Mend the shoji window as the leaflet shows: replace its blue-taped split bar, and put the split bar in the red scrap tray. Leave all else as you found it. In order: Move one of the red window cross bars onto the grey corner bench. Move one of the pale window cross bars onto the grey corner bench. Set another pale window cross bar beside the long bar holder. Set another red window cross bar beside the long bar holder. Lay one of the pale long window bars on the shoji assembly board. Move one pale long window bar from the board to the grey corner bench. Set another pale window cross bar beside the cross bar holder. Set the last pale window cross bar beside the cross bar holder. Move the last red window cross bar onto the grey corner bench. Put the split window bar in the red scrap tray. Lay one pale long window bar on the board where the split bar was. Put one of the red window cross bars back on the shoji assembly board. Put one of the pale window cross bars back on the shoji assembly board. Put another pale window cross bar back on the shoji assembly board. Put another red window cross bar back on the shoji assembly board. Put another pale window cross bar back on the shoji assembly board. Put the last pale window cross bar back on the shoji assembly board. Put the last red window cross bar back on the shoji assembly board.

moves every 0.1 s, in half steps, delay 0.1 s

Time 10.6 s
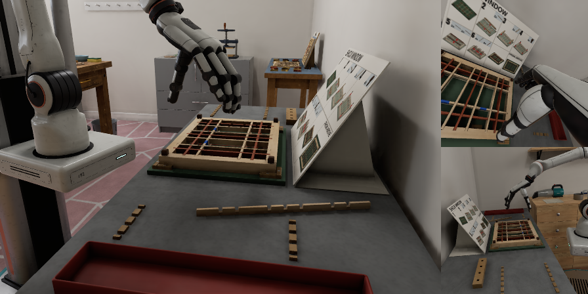C520 R490543441500600500589500454136t521485675i530648677m506649678r482650673l460647646e367459497

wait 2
Ri501500500m501500500r500485502l500497502
Ri503500500m502500500r501441491l502469509
Ri503500500m503500500r502417458l509424494
Rr503431425l510415454
Rr502470436l506447436
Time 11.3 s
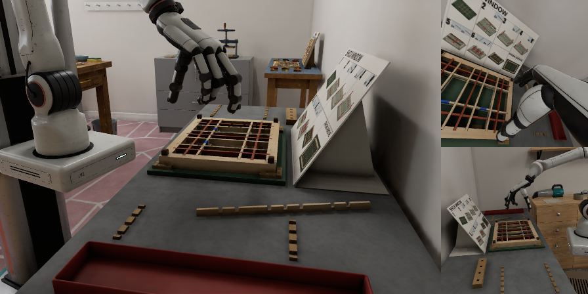C520 R490543441500600500589500454136t521485675i533648677m509649678r484562628l468568637e367459497

Rl501486452
R500500500r501500492l500500482
Ri501498501r501500497l501502492
R504506498500508500500t500506501i501491501m500494500
R509514497500522500500t500511502i500486501m500488500
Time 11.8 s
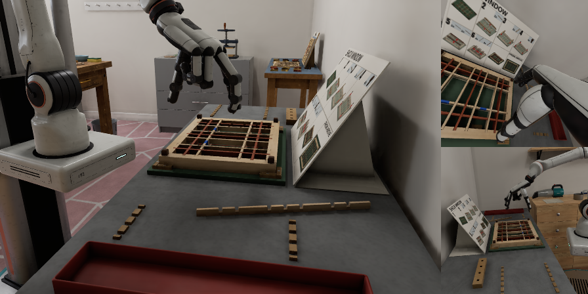C520 R490543441500600500589500454136t521484675i534647678m509649678r486557595l470555587e367459497

R514520497498530499500t500512501i500488500m500488500
R517522497497534498500t500512500i500490499m500488500
R514520497498536499500t500510500i500489500m500488500
R512518496498538499500t500511500i500488500m500488500
R512516496497538501500t500511500i500487500m500488500
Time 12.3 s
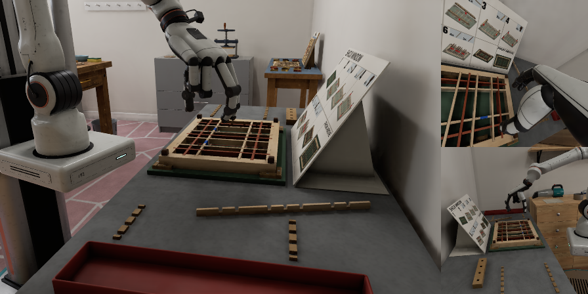C520 R494549440500600500571500429102t521503677i534626678m509629678r486557594l470556585e371459494

R511514498497536501500t500510500i500488500m500488500
R511516498497536501500t500510500i500488500m500488500
R510516500497536501500t500510500i500488500m500488500
R510516500498536499500t500510500i500488500m500488500
R508516498498536499500t500510500i500488500m500488500
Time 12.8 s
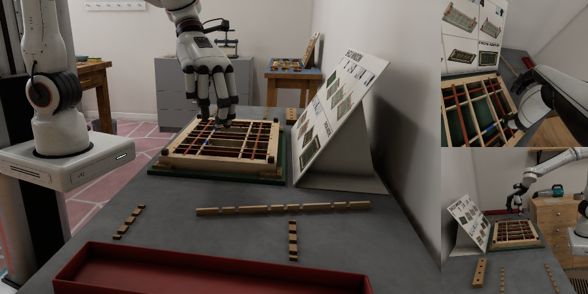C520 R497553440501600498538498408062t521521677i534603678m509607678r486557594l470556585e383458490

R507518497497536501500t500510500i500488500m500488500
R508518498497536501500t500510500i500488500m500488500
R508520498499536502500t500511500i500487500m500488500
R506522499499536502500t500511500i500492500m500488500
R504524498498536499500t500512500i500494500m500493500
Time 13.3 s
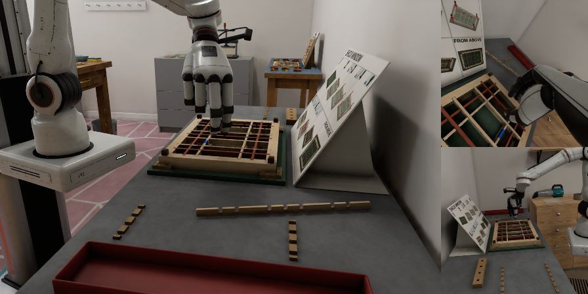C520 R499558439500600496508496400030t522536677i534586678m509590678r486557594l470556585e394459488

R506528499498536499500t500512500i500497500m500494500
R506530499500528500500t500501499m500498499
R503532499499518502500t500507497i499495498m500493498r500500498l500500498
R498524499500508500500t500503500i500499500m500499500r499500500l500500499
R498510499500502500500t500502501
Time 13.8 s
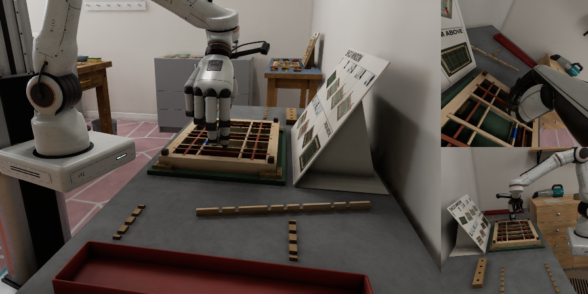C520 R501567439499600495482495402008t522549675i533579677m509579677r486557593l470556584e408462487

Rt500501501r500500501
Rt500503499i500499499m500499499
Rt501510497i499495498m500495498r500501497l501500497
Rt500502500i500501500m501500500r500501500l501500500
Rm500502501r500500501
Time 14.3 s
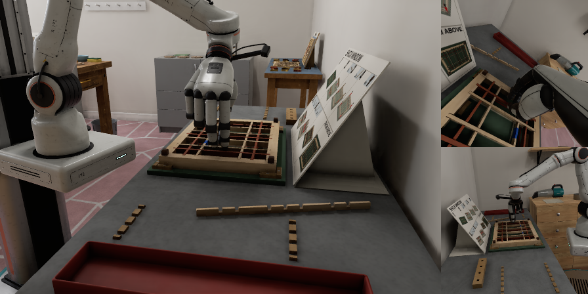C520 R501567439499600495482495402001t522555675i533578677m509578676r486557592l470556583e408462487

Rt499496502l500500502
R496498499
hold
hold
R498500499
R498512499
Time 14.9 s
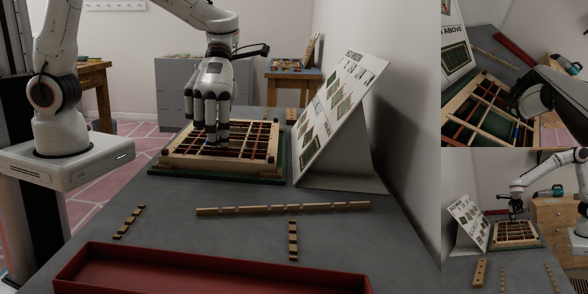C520 R500567439499600495482495402008t521551677i534581678m509581678r486557594l470556585e408462487

R498524499
R497526501
R497516501t500504500i500497500m500498500
R498508499t500506500i500495500m500495500
R498502499t500506500i500495500
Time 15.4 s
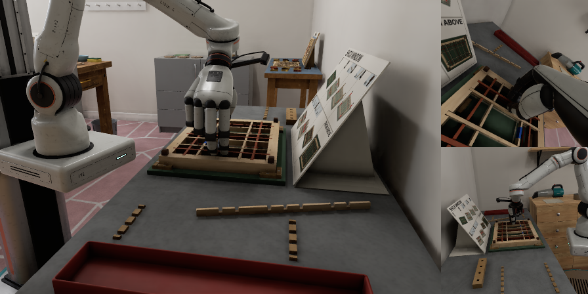C520 R500572439499600495482495402007t521552677i534581678m509581678r486557594l470556585e410463487

Rt500501500i500500499m500499500
Rt501508497i499497498m500498498r500500499l500500499
R500494500t501515495i498494498m500495497r500500496l501500496
R503486499t502519493i498491497m500492496
R498486499r500500496l501501496
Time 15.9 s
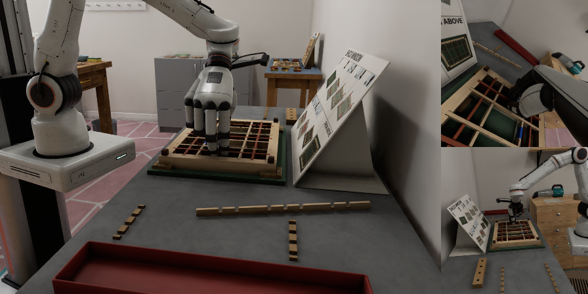C520 R500572439499600495482495402002t521555677i534578678m509579678r486557593l470556583e410463487

R494490501i498491497r500500496l501501496
R496486499r500500496
R498476499r500501496l500501497
R498468499r500501496l500501497
R498468499
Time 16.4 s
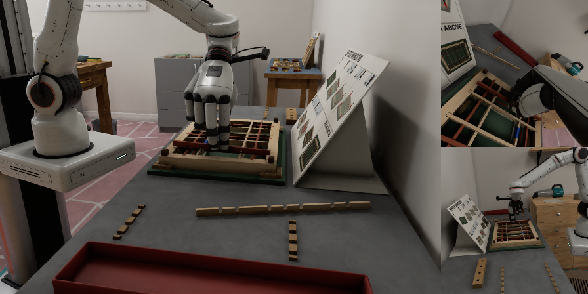C520 R500568439499600495482495402001t521556676i533578678m510578677r486557586l470557577e408462487

R500478500r499501496l500501497
hold
R497498501
Rr500502498l500501499
R497498498
R495492487
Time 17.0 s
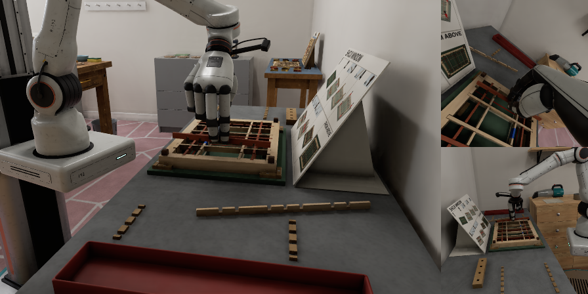C520 R500563439499600495482495402001t521556676i533578678m510578677r486559580l469559573e406462487

R493486471
R488488448503500499500
R482498427
R481504411
R481512411501502498500
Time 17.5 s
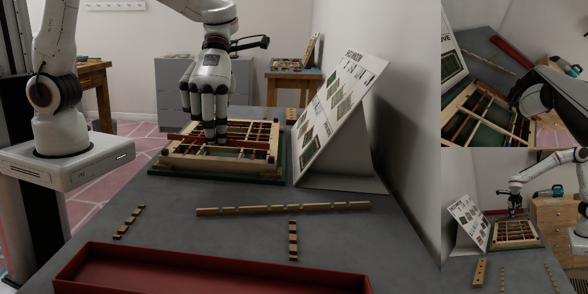C520 R498562426499600497482497402001t521556676i533578678m510578677r486560580l469559572e405462484

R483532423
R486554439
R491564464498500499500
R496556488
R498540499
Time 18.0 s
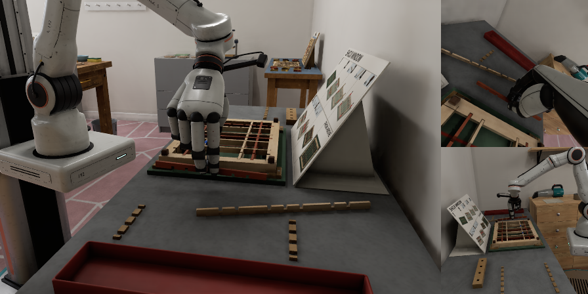C520 R495572410499600499481498402001t521556676i533578678m510578677r486560580l469559572e409463479

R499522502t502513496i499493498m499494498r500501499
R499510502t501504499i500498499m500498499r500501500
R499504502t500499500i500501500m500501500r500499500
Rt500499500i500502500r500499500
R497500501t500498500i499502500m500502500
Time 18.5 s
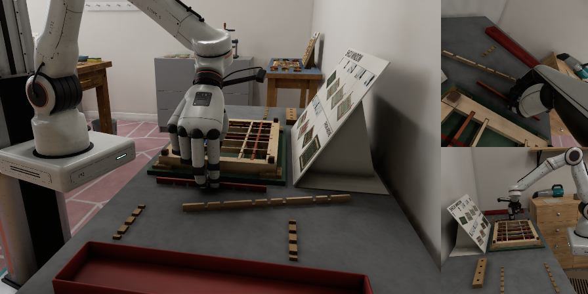C520 R495578410500600498481497402003t521555677i534579678m510579678r486560580l469560572e412465478

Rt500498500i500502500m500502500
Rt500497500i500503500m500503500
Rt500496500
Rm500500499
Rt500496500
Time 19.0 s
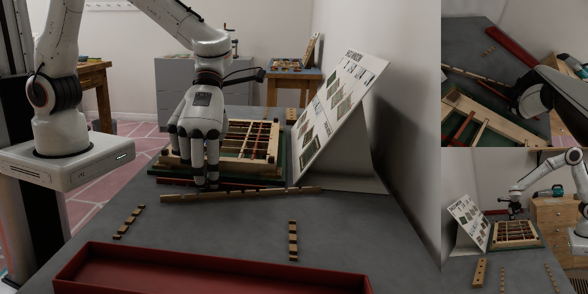C520 R495579410500600498481497402009t521552676i533583678m510583678r486560580l469559572e412465478

R497494501
R497484501
R500468500m500500501r500499502l501498503
R500450500t500501500r500499505l501497504
R501442523i500498499m499501500r500498514l501497512
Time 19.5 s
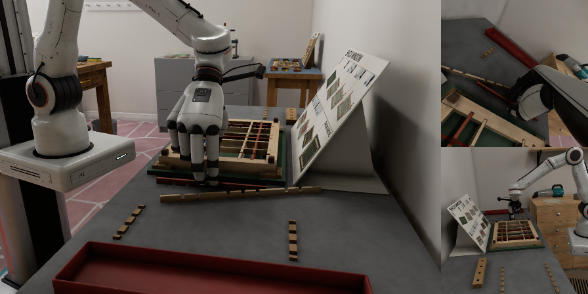C520 R495575410500600497481497402012t521549676i533583678m510582677r486559580l469559573e410464478

R508448559t500505499i500496499m499499499r499499510l501498509
R516464589499500502500t500501500i500498500m500499500r499499507l500499506
R519482606496498502500t500502500i500499500m500499500l500500501
R521498610t501507498i499497499m500496499r500500498l500501498
R519504606t500500501i500501500m500499500r500500501l501500501
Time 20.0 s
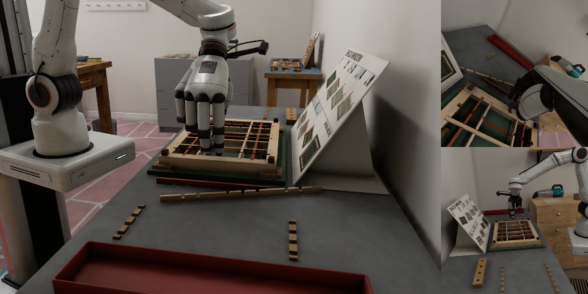C520 R498564429499600495482495402007t521552676i533580678m509581677r486557593l469555584e406462486

R515510588t500498501
R511516558i501502501m500502501
R506518531
hold
hold
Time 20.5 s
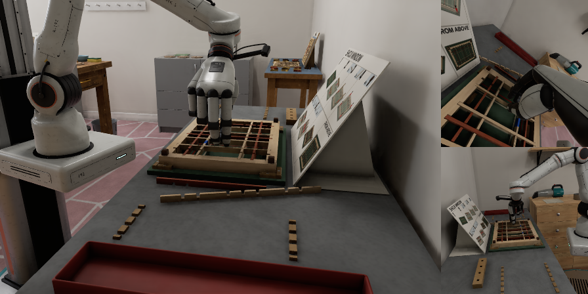C520 R502567446499600494482494402008t521552677i534581678m509581678r486557594l470555585e409463488

R497498501
R497498501
R497504501
R498514499
R498520499
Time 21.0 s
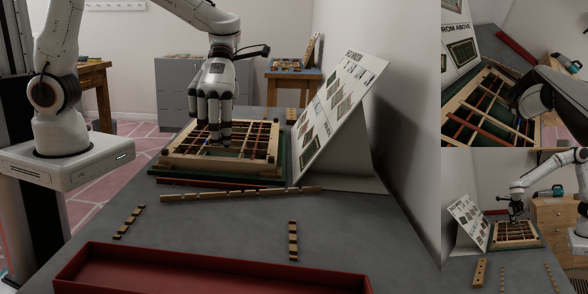C520 R502568446499600495482495402008t521552677i534581678m509581678r486557594l470555585e409463488

R498518499
R497510501t500506500i500494500m500495500
R497506501
Rt500506500i500494500m500495500
Rt500504498i499496498m500498498l500500499
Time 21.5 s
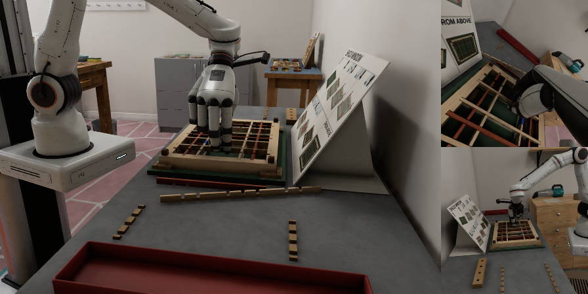C520 R502572446499600495482495402003t521554677i535578679m509579679r486557594l470555585e411463488

R500496500t501511496i498494497m499496497r500501497l500501497
R500490500t502517493i497491496m499493496r500500496l501500496
R500486500t502518494r500500496l501501496
R496488499i498490497m500492497r500500496l501501496
R494488501i498490496r500500496l501501496
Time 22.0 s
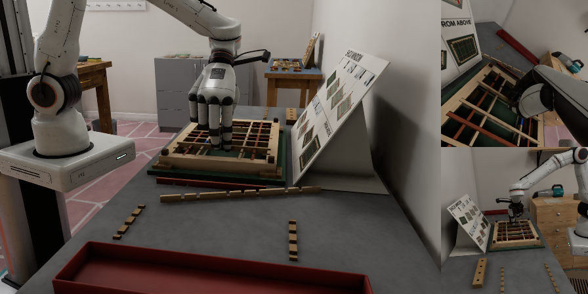C520 R502571446499600496482495402001t521556676i534578678m509578677r486557590l470556581e410463488

R497482501r500501496l501501497
R498472499r500501496l500501497
R498464499
R498470499i498491497r500501496l500501497
R498486499500502500500
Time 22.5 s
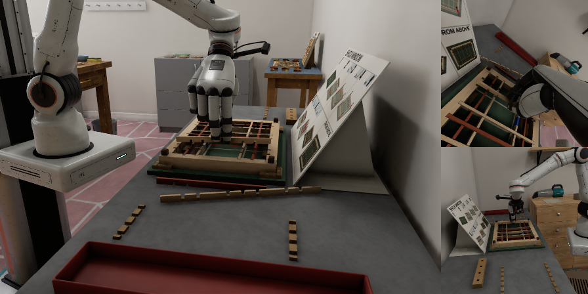C520 R502564446499600496482495402001t521556677i534577678m509578678r486558584l470558576e407462489

Rr500501497l500501497
Rr499502498
hold
R496496492
R493488478m499492496r500502499
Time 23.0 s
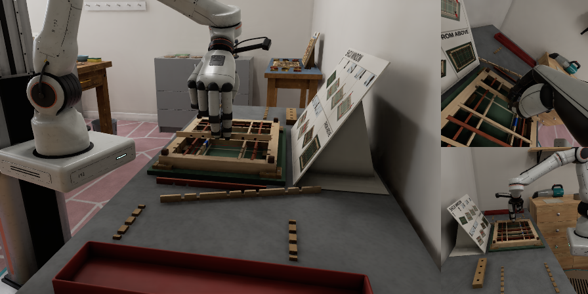C520 R502563446499600495481495402001t521556677i534577678m509578678r486560580l469559572e407462488

R490486454
R485492427
R481498409
R477500399501500498500
R477500396
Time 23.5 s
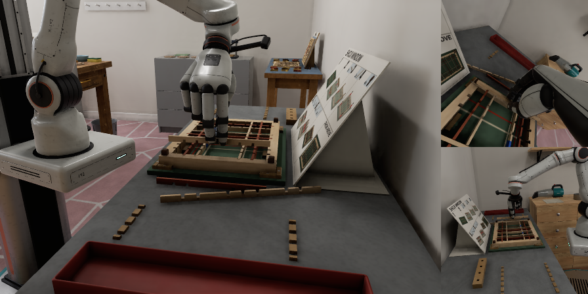C520 R499561429499600496482496402001t521556677i534577678m509578678r486561579l469559572e406462485

R478500395
R481514401500500500500
R483540415
R486560436
R490564469
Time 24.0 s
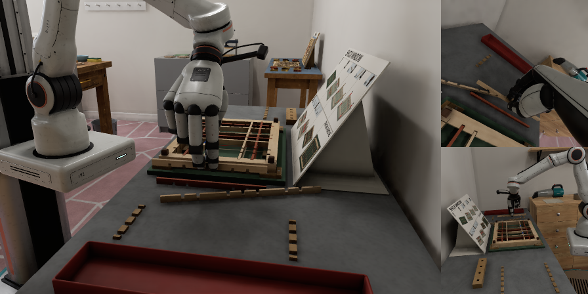C520 R494569402499600499482499402001t521556677i534577678m509578678r486561579l469559572e409464477

R494554491497500498500
R497536501
R498522503t501509497i499496499m500496498
R499522504t501501500i500502501m500499500
R499522504t501500500i501503501m500501500
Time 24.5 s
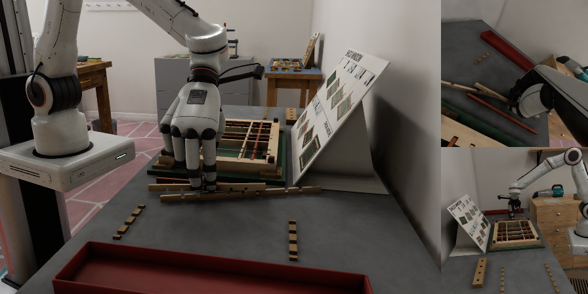C520 R493576400501600496482497402002t520553677i533575678m509578678r486561579l469559572e411465475

Rt501500500i501505501m500502500
Rt501500499i501506501m500502500
Rt501499499i501507501m500503499
R497522505t501498499i501509502m500503500
Ri502510502
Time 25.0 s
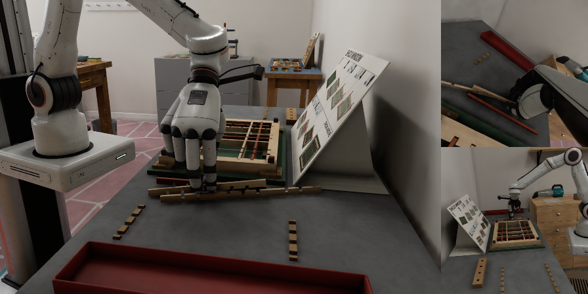C520 R494576400501600496482496402007t521551676i533576676m509582677r486561579l469559572e411465475

Ri502511503
Ri502512503
R496516502t500498500i502515503m500504500r500500504l500499502
R496506502i502515504r500499506l501497508
R497490505i502515504m500504500r500498505l501498506
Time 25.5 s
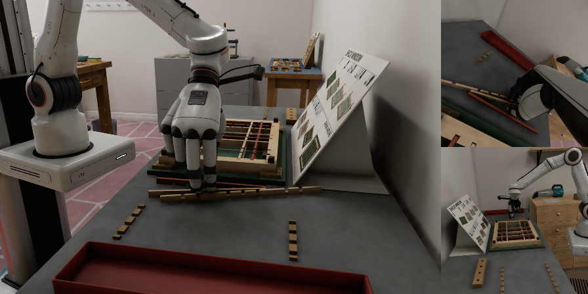C520 R494576401501600496482496402012t521549676i533581676m509584677r486561582l469558573e411465476

R497470508m500500501r500497508l502497505
R505452528t500504500i499492499m500496500r500497509l501499506
R510460566i499489498
R516474593i499490499m500496500
R518490605501500503500t500502500i499497499m500498500r499500500
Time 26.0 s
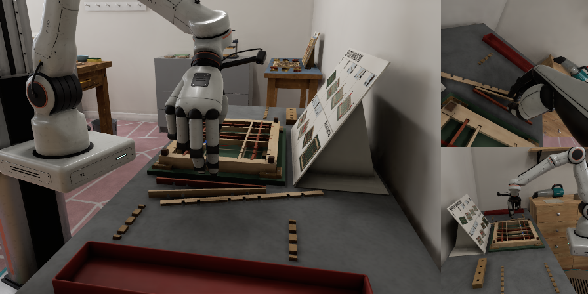C520 R495568411500600497482497402010t521552676i534584678m509582678r486557594l470555584e408463479

R518498607t500499500i500498500r499500500l500500501
R519500606t500502499i500497499m500498499r500500499l500501500
R520500609502498501500t500499500i500499500m499500500r501500500l500500501
R518502607m500501500l501500500
R518504607503500502500t500499501
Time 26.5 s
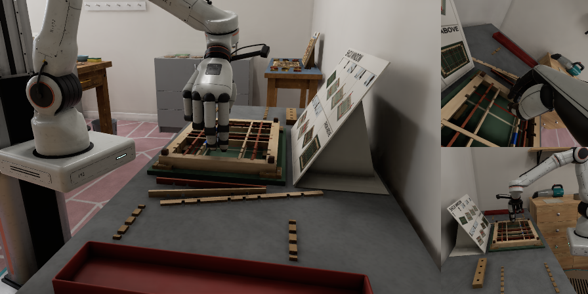C520 R501567442499600496482495402007t521552676i533581678m509581677r486557594l470555585e408462487

R517504602
R515508583
R509516557
R504516532
R499508512
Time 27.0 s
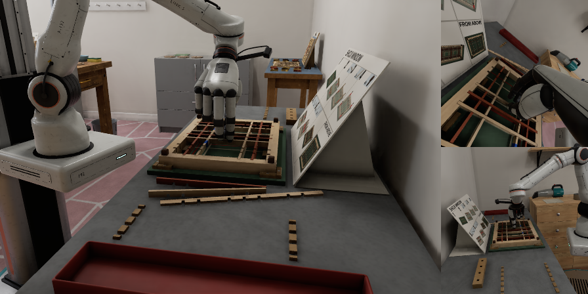C520 R504570461498600496482496402008t521552677i533581678m509582678r486557594l470555584e412464492

hold
R498500499
R498500499500500500500
hold
hold
R498502499498500499500
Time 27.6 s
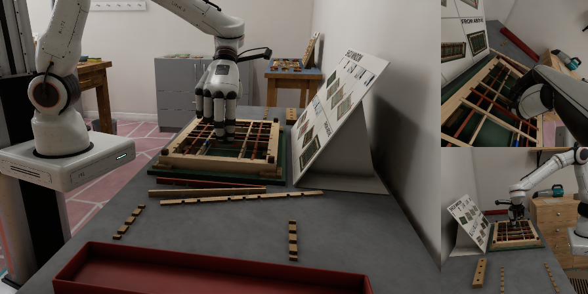C520 R504570462498600497482496402008t521552677i533581678m509582678r486557594l470555584e413464492

R499506497497500498500
R498506499
R497504498t500503500i500498500m500498500
R497504498t500505500i500495500m500496500
Rt500505500m500496500
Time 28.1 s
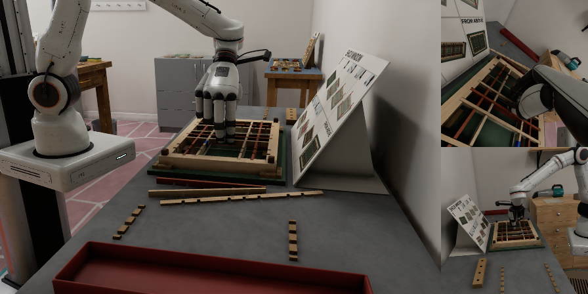C520 R505572461499600495482495402007t521553677i533581678m509581678r486557594l470555584e413464492

Rt500499500i500499500m500499500
Rt501507498i499497499m499498499r500500499l500500499
R500492500t501514495i499494497m499495497r500500496l500500496
R501486498t502519493i498492496m499493496l501500496
R498486499i498492497r500500496l501501496
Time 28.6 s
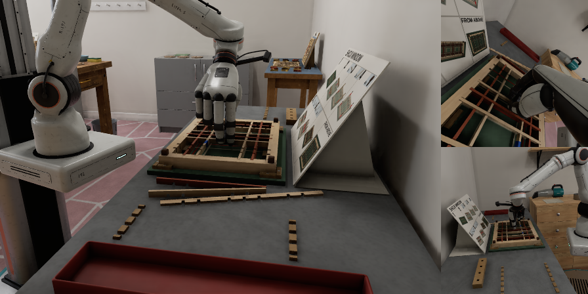C520 R505571461499600495482495402001t521556677i534578678m509579677r486557591l470555582e413464492

R494490501i498491497m500493497r499500496l501501496
R496486499r499500496
R498478499t502516495m500492497r500501496l500501497
R500468500r500501496l500501497
R498466499
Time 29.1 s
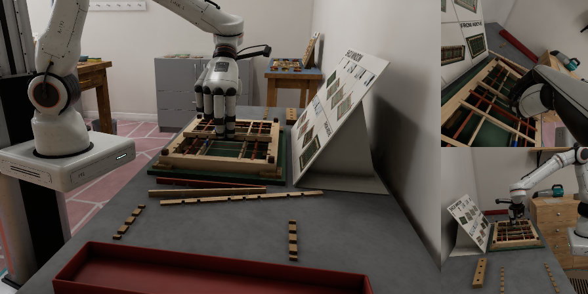C520 R505567461499600495482495402001t521556676i534578678m509579677r486557585l470557576e411463492

R498478499r500501496l500501497
hold
R498498499
Rr499502499l500501499
hold
hold
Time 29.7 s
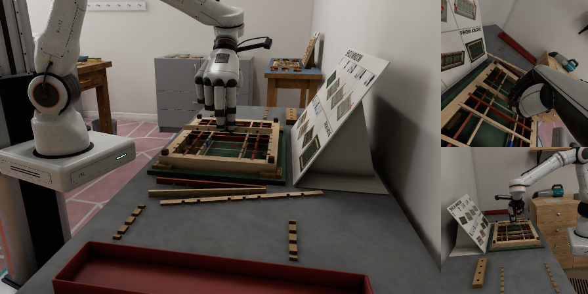C520 R505563461499600495482495402001t521556676i534578678m509579678r486559580l469559573e410463492

R496492485r500502499
R494486467
R491488440
R489494417
R487498406
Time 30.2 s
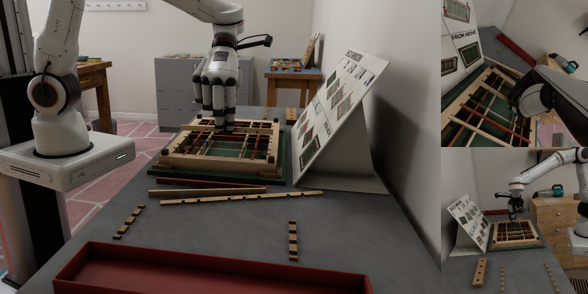C520 R504561452499600495482495402001t521556676i534578678m509579678r486561579l469559572e408462490

R486500400
R485500395
R486500398
R484498397
R486498398
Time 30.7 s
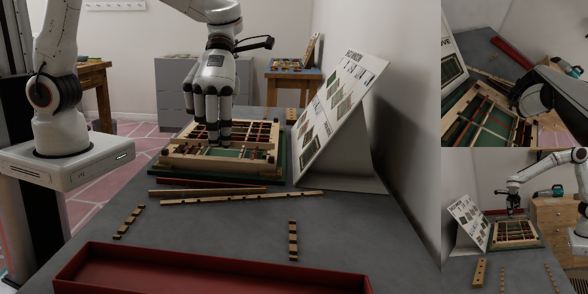C520 R501562425499600497482496402001t521556676i534578678m509579678r486561579l469559572e408462484

R487498396498500499500
R486500398
R486500398498502499500
R487500399
R487498396498500499500
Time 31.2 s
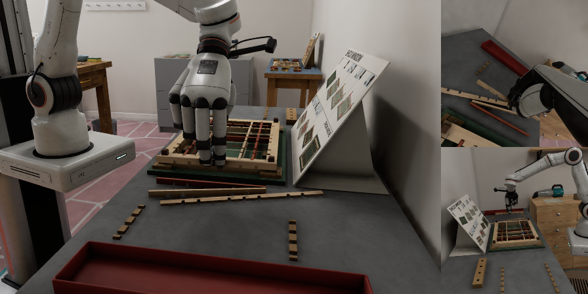C520 R498562397499600498482497402001t521556676i534578678m509579678r486561579l469559572e411464476

R486502398
R487516403
R487532413
R492546441
R496554471
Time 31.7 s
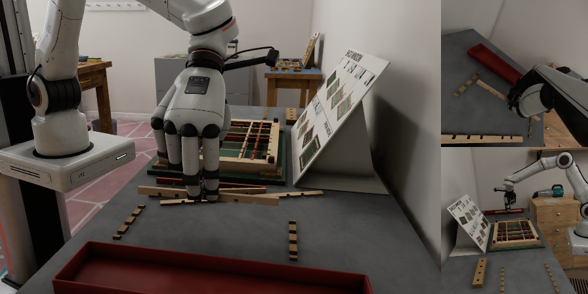C520 R494568370499600498482498402001t521556676i534578678m509579678r486561579l469559572e417470463

R498544492
R498528499t501512496i499494498m499494497
R499512502t500504499i500498499m500498499
R499506502t500499500i500501500m500501500
Rt500499500i500501500m500501500
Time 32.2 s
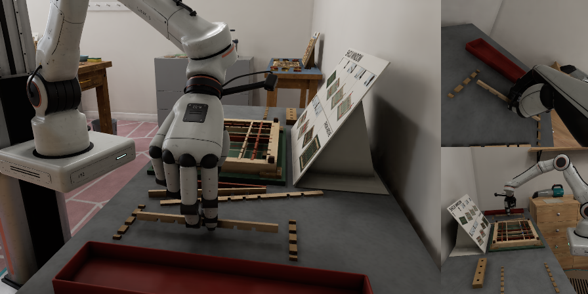C520 R494575369499600497482497402003t521555677i534579678m509580678r486561579l469559572e419472461

Rt500498500i500502500m500502500
Rt500498500i500502500m500502500
Rt500497500i500503500m500503500
Rt500497500i500501500m500501500r500499502l500499502
Ri500501500r500500505l501496504
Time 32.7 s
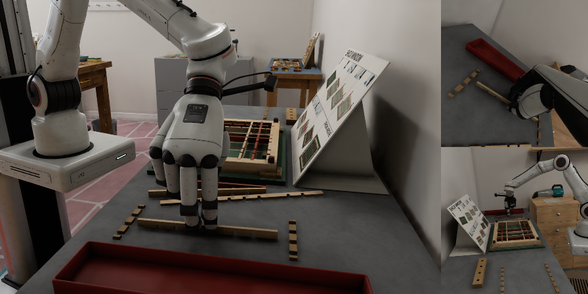C520 R494576369499600497482497402010t521551677i534582678m509583678r486561580l469559573e419472461

Rr500498505l500499506
R499498502r500497509l501499504
Rl500501505
Rr499501505
Rr500500503l500500502
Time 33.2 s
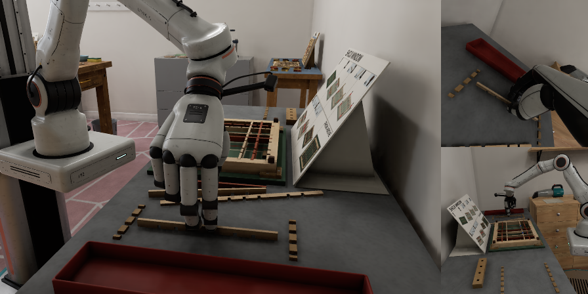C520 R494576369499600497482497402010t521551677i534583678m509582678r486558590l469557580e419472461

Rl501500502
R499494502r500499502
R499484502l501500502
R499468504l500499501
R499452512l500499501
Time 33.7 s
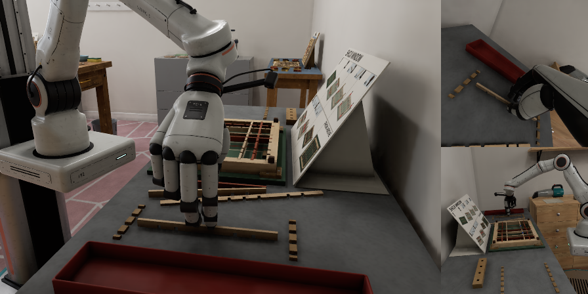C520 R494572369499600497482497402010t521551677i534583678m509582678r486558593l469557583e418471462

R502450536t500503500i500499500m500499500l501499501
R508462573t501507498i499497499m499497499r500500497l501500499
R511480600t500501500i500499500m500499500r500499500l501499501
R511492610t500498500
R511498610r500500502
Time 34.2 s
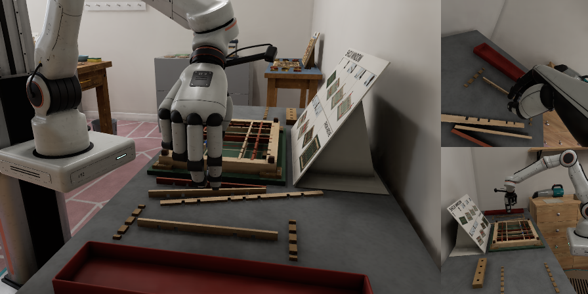C520 R496564386500600496482496402005t522554676i534581678m509581677r486557593l470555584e414467470

R512500613
R513500611502500501500
R512500613
R512502613502500501500
R512500613
